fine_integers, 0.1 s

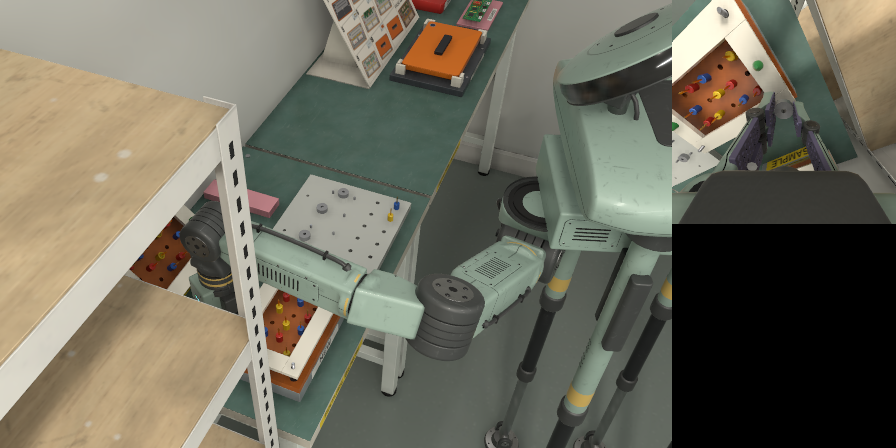R 747 178 100, -1 0 -100, 77 63 0, 22. Base. Camera 501 899 1094, 6 -71 -71, -100 -8 0
74728,17800,9995,-13438,-28352,51,2198,0,0,0

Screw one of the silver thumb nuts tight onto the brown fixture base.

74740,17684,9616,-13441,-28379,73,0,-6,-1,0
